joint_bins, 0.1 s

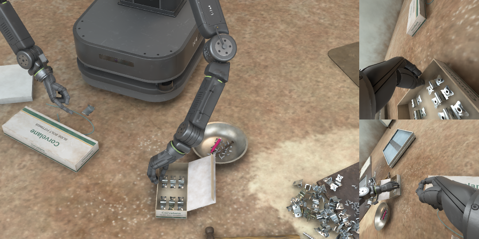R joints 83 39 -132 97 -127 -10 -52, 455 -41 207, -30 91 -30, 82 8 -56, 0, tips 27 66 80, 24 92 102, 5 34 54, -8 32 49, -18 32 46. L joints 33 39 -55 52 106 -36 -101, 542 300 34, 29 11 -95, -35 94 0, 0, tips 13 -37 105, 18 -50 106, 3 -50 105, -11 -51 102, -23 -47 92. Torso joints 110. Camera 1614 775 1482, -66 -25 -71, -36 93 1

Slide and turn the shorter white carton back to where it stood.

128 128 128 128 128 128 128 0 128 128 128 128 128 128 128 128 128 128 128 128 128 128 128 128 129 128 129 128 128 129 5 128 128 128 128 128 128 128 128 128 128 128 128 128 128 128 128
